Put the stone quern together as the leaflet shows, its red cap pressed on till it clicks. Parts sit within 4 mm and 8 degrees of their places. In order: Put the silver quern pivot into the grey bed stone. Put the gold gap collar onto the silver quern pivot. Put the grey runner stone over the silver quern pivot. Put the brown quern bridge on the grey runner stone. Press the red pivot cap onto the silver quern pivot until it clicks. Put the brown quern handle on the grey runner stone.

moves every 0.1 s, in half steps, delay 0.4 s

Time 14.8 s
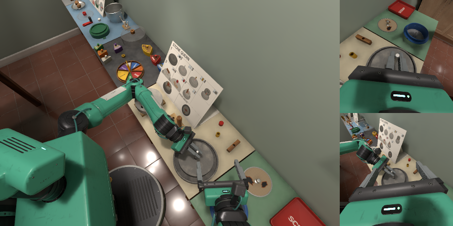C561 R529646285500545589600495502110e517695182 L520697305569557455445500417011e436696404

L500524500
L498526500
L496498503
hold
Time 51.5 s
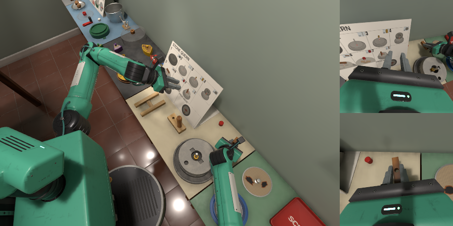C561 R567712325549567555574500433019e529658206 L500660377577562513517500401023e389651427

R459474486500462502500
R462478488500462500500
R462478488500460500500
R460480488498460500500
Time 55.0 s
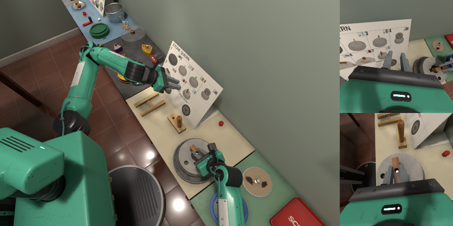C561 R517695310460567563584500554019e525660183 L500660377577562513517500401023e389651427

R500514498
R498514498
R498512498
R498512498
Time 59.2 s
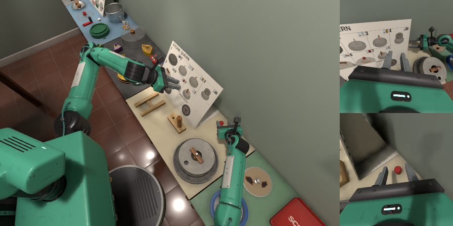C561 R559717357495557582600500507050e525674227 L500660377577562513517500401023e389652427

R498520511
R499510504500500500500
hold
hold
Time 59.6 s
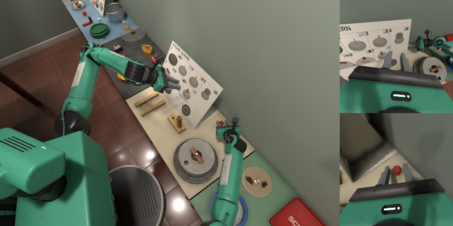C561 R559724360495557582600500506038e524678231 L500660377577562513517500401023e389652427

R497496496500500500475
hold
hold
hold
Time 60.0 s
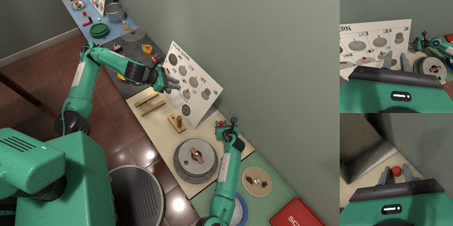C561 R559727362495557582600500506038e522680233 L500660377577562513517500401023e389652427

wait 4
R500496498
hold
hold
hold
R495482495
R490464491500502500500
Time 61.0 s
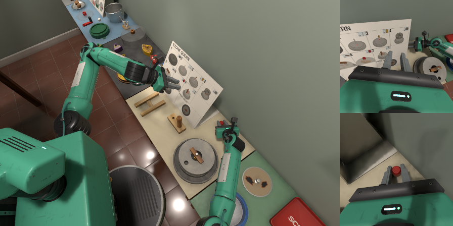C561 R559727361495558582600500506025e522680233 L500660377577562513517500401023e389652427

R481446481500504500500
R464438467500504500500
R449436450500506500500
R437440437500510500500
R432446430500512500500
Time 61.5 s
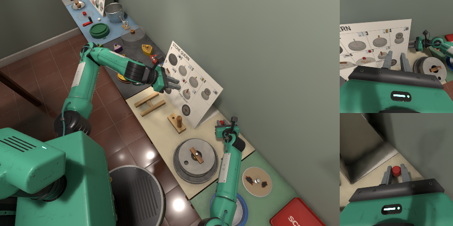C561 R558723361495558582600500505025e523677231 L500660377577562513517500401023e389652427

R433448428500514500500e499366443
R435450424498516502500e492392440
R436450421498516502500e492454426
R440452419500514502500
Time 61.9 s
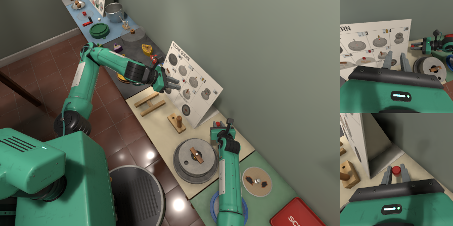C561 R548710352500557582600500500025e528661217 L500660377577562513517500401023e389652427

R446448418500512500500
R453454421500510500500
R460464428500508500500e484492428
R471482444e486492450
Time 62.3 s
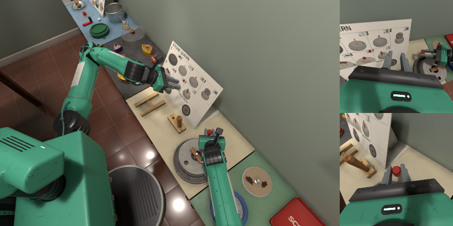C561 R534700336509558581599500489025e527641202 L499660377577562513517500401023e389652427

R479498461500502500500
R488504478
R494502489
hold
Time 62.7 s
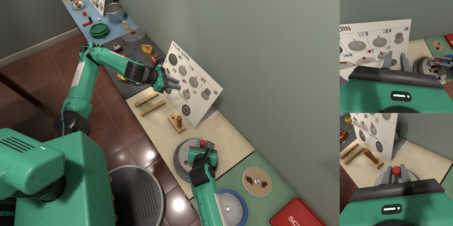C561 R523690318515557581598501481025e524640182 L500659377577562513517500401023e389652427

hold
R500498498
hold
hold
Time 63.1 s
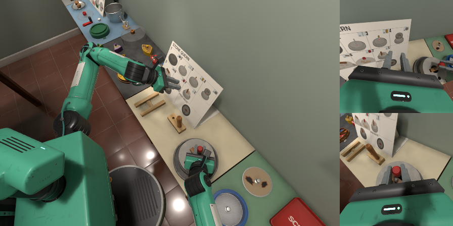C561 R521690314516557580598501480025e523641179 L500660377577562513517500401023e389652427

R492502491500500498500
R488508486
R487510484499500496500
R488508488
R490504491
R493504495
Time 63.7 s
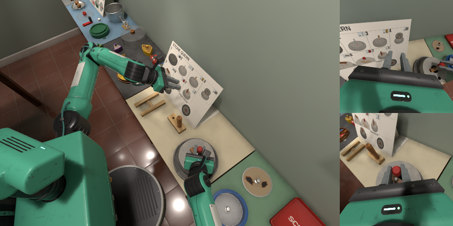C561 R521691313516558580598500480025e523643178 L500660377577562513517500401023e389652427

R495506497500500498500
R498510498
R500514498
R500516498
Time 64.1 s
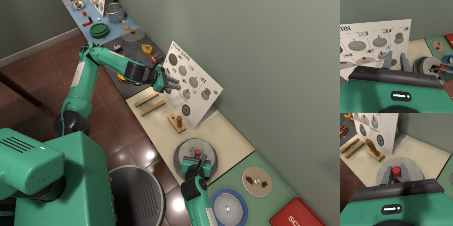C561 R519693311517558580598499480025e523644177 L500659377577562513517500401023e389652427

R498514498e502510502
R498514498e502506502
R498514498
R498514498
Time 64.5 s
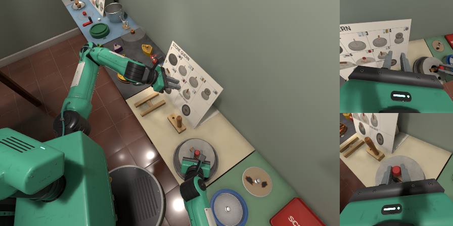C561 R519695311518558580598498480025e523647177 L500660377577562513517500401023e389652427

R500512498
R499514496
hold
hold
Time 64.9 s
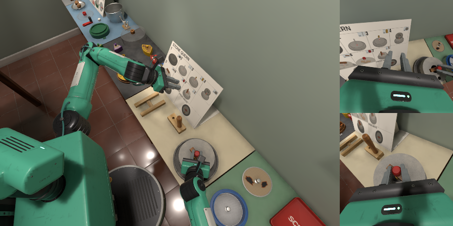C561 R518699311518558580598498480025e523649177 L500660377577562513517500401023e389651427

R500512498
hold
R500498498500500500500
hold
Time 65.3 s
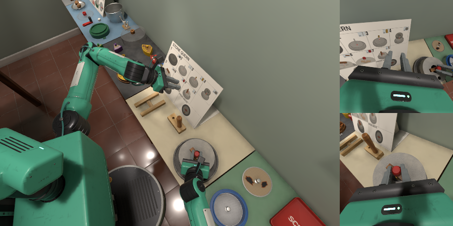C561 R518700310518557580598497480025e523650176 L499659377577562513517500401023e389651427

hold
hold
hold
R498498498500500500510
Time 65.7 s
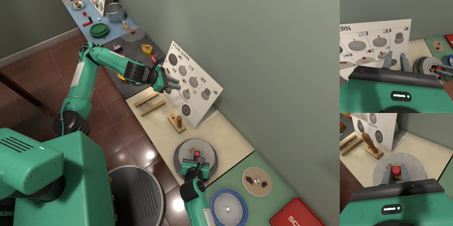C561 R519700310518557580598498480025e523651176 L500660377577562513517500401023e389652427

R498498498500500500509
hold
hold
R499496496500500500515
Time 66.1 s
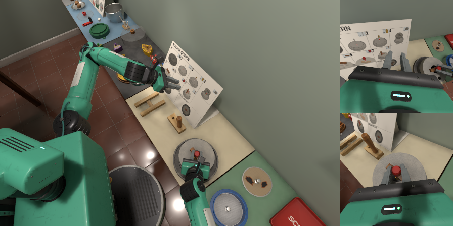C561 R519700310518557580598498480025e523651176 L500659377577562513517500401023e389651427

R497490492
R496480488
R493464485
R490454487e492460491
R482458501
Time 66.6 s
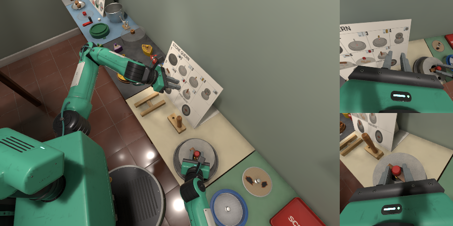C561 R519699310518557580598498480046e523650176 L500659377577562513517500401023e389651427

R475468518500498502511
R467486544500496502500
R462502567500494500500e525508577
R457518584502490500500e526522597
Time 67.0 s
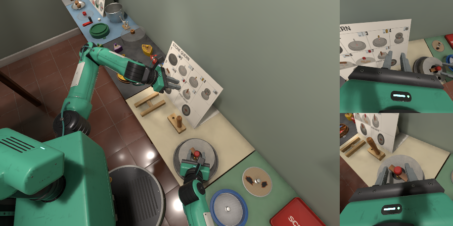C561 R516691308518557580598498480049e522643174 L500659377577562513517500401023e389652427

R456528590504490499500e523532602
R456534592504490501500
R462536589502490502500
R469538584502492500500e505538592
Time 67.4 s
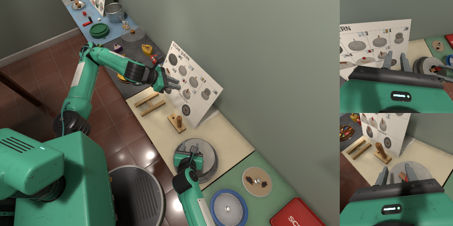C561 R510690319514557581599498484054e525643184 L500659377577562513517500401023e389652427

R477534573502494500500e499532579
R486526551e497526557
R495516529e497520533
R498508514502500500500e499510516
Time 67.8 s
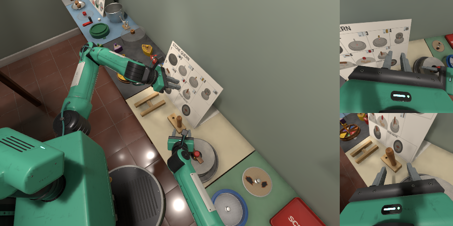C561 R501698339507556583600500491060e529651206 L500660377577562513517500401023e389651427

Re499508506
R500500500
hold
hold
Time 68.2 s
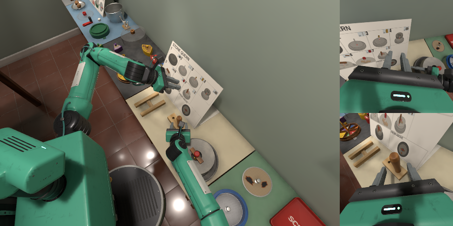C561 R499703350506555583600500493060e528657219 L500659377577562513517500401023e389652427

hold
hold
R500508510
R500518522502500500480
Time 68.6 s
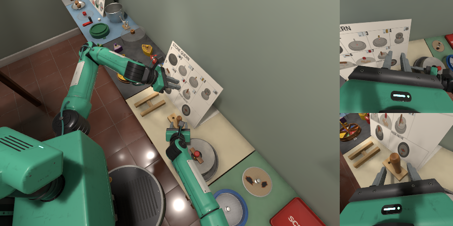C561 R499704350506555583600500493060e528658219 L500660377577562513517500401023e388651427

R499522531
R501520532e495510533
R501518528e495508531
R499512520500498500500
hold
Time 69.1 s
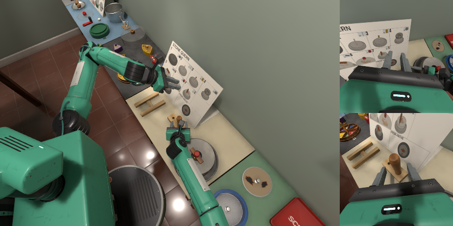C561 R499706353506555583600500493056e528660221 L500659377577562513517500401023e388651427

R500500500
hold
R498500498500500500475
hold
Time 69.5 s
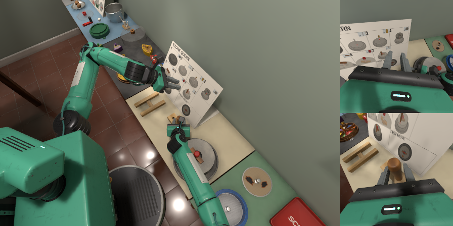C561 R499710359505555584600500494040e526662227 L500659377577562513517500401023e389651427

hold
hold
hold
hold
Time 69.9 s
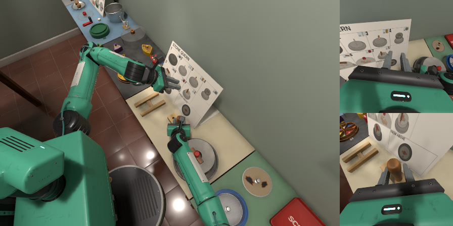C561 R499710360505555584600500494028e526662228 L500660377577562513517500401023e389651427

R500486498
R499470496
R499456496
R499448494
R501440482e504450485 Le500500500
R502434465e503440469
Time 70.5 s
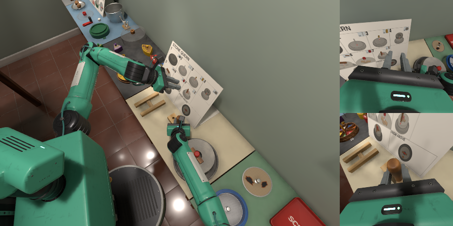C561 R499709360505555584600500494027e526662228 L500660377577562513517500401023e389651427

R505436442e505446444
R505440422e504448422
R509448409e500454411
R508458403e494460404
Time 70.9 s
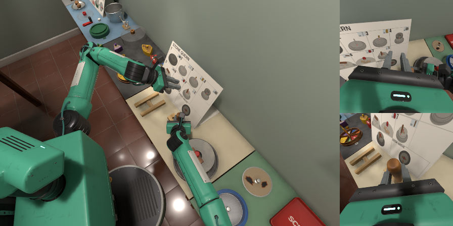C561 R500697357505555584600500494027e527653226 L500660377577562513517500401023e389651427

R508466401e489464398
R510474399e483470395
R509480397e476476392
R509486397e470482393
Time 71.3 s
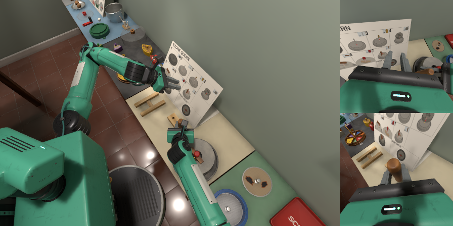C561 R502684338505554584600500494027e527641205 L500659377577562513517500401023e389651427

R507498408e470492404
R506508424500500502500e473502419
R504518451e482508450
R501520471
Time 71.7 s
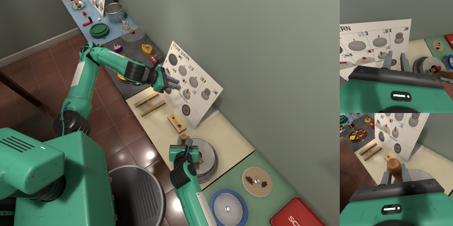C561 R504680317505554584600499494027e523636181 L500659377577562513517500401023e389651427

R500516486
R499508492
hold
hold
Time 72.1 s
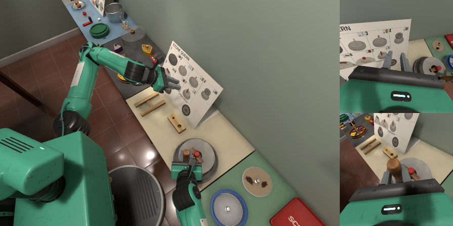C561 R506682305505554584600500494027e519636170 L500659376577562513517500401023e388651427

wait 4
R498504500
R498508500
R498506500
R500504498
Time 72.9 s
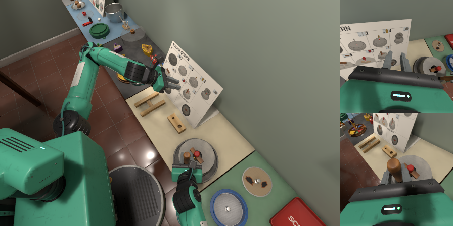C561 R506684304505554584600500494027e519638168 L500659377577562513517500401023e389651427

R498506498
R498510498
R498514498
R500516498
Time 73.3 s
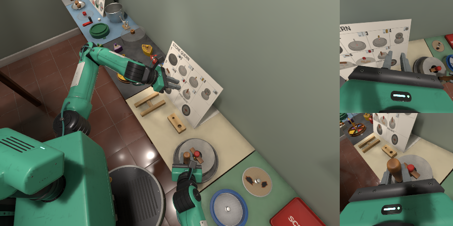C561 R506686305505554584600500494027e519639169 L500660377577562513517500401023e389651427

R500520498
R498522498
R498520498
R498516498e503510504
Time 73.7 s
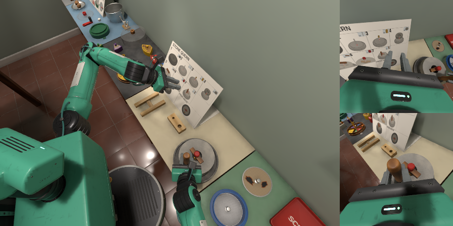C561 R506688305505554584600500494027e520641169 L500659377577562513517500401023e389651427

R500512498e501506506
R498510498e502508500
Re501506504
hold
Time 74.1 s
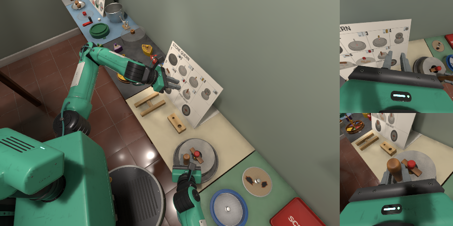C561 R506693305505554584600500494027e520646169 L500660377577562513517500401023e389651427

hold
hold
R498498498500500500500
hold
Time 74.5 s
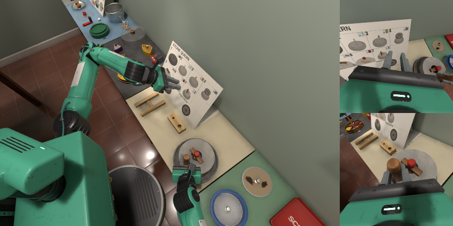C561 R506695305505554584600500494027e520647169 L500660377577562513517500401023e389652427

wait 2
R500498498500500500510
R500498498500500500509
R498498498500500500515
R496494490
R496486478
R496476466
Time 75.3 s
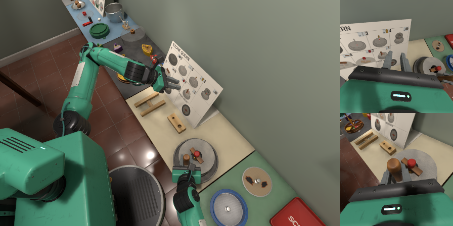C561 R506695305505554584600500494036e520647169 L500659377577562513517500401023e389652427

R496468460500500498540
R495454454500500500540e468458453
R496442452500500500528e461446446
R496428450e452442445
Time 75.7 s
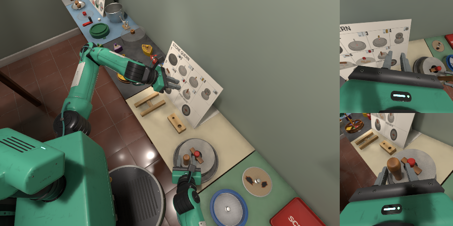C561 R506694303505554584600500494051e519646167 L500660377577562513517500401023e389652427

R494418450e448450444
R494418452e449466448
R495426456
R497444468
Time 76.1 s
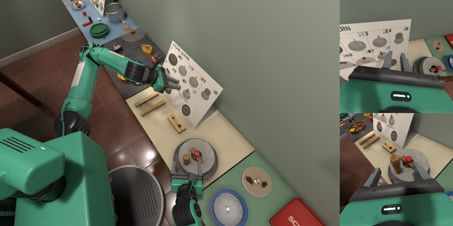C561 R505684293506554584600500494100e512638157 L500659377577562513517500401023e389652427

R499464480
R498480488
R499490494
R497494496
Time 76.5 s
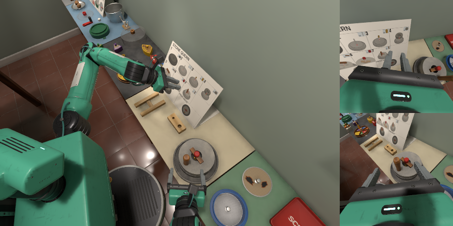C561 R504667283506554584600499494100e502630145 L500659377577562513517500401023e389652427

hold
hold
hold
hold
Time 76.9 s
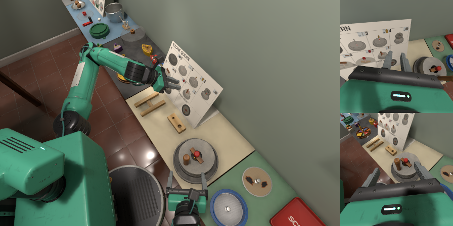C561 R504662280505554584600499494100e499630141 L500659377577562513517500401023e389652427

hold
R498500500
hold
R498500500
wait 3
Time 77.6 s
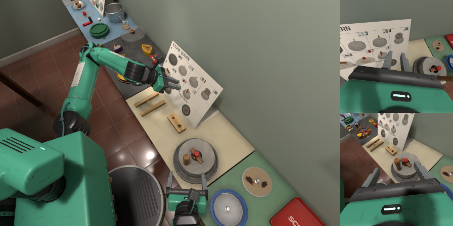C561 R504662280505554584600500494100e499630141 L500659376577562513517500401023e389652427

hold
hold
hold
hold
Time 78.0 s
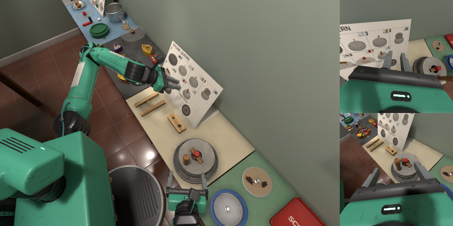C561 R504662280505554584600500494100e499630141 L500659377577562513517500401023e389652427

hold
hold
hold
hold
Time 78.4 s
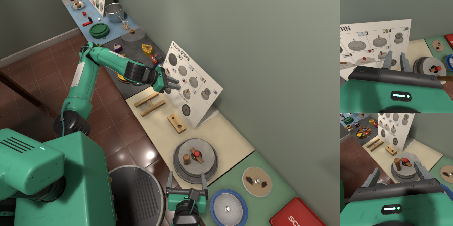C561 R504662280505554584600500494100e499630141 L500659377577562513517500401023e389652427

done
